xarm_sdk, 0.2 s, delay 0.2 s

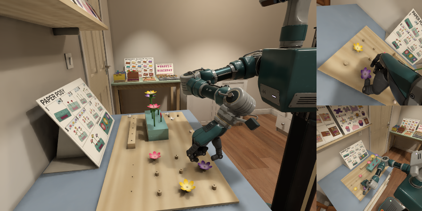R 380 208 43, -1 0 -100, 99 17 -1, 25, tips 16 19 107, 16 75 108, 6 43 74, -10 40 66, -21 39 59. Base. Camera 490 691 404, 7 -94 -32, -100 -7 -3
arm.set_servo_cartesian([380.0, 208.4, 42.8, -179.5, 0.1, 99.6])
arm.set_gripper_position(219)
arm.move_thumb(16.0, 19.3, 106.7)
arm.move_index(16.2, 75.0, 107.8)
arm.move_middle(5.6, 43.1, 74.3)
arm.move_ring(-9.7, 40.4, 66.0)
arm.move_little(-21.0, 39.4, 59.4)
base.move(0.0, 0.0, 0.0)

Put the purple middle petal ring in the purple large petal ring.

arm.set_servo_cartesian([380.5, 208.5, 28.0, -179.5, 0.1, 99.6])
arm.move_thumb(16.1, 18.7, 106.7)
arm.move_index(16.0, 74.9, 107.7)
arm.move_middle(5.6, 43.2, 74.4)
arm.move_ring(-9.7, 40.5, 66.1)
arm.move_little(-21.4, 39.3, 59.1)
